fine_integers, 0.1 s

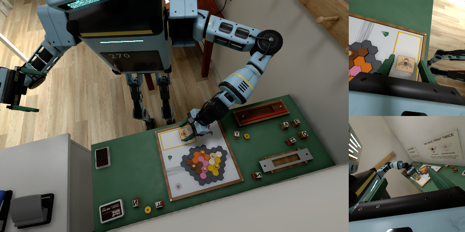R 396 -236 381, 17 98 -7, 91 -18 -38, 110. L 418 240 58, 16 -62 -77, -97 -26 1, 63. Base. Camera 727 242 847, -45 -5 -89, -1 100 -6
39611,-23619,38115,-15255,-8445,-10131,11000,41765,23967,5826,20778,-15868,7456,6345,0,0,0

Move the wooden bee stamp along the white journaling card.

39628,-23610,38098,-15255,-8442,-10128,11000,41725,24060,4324,20753,-15863,7467,6345,-2,-1,0
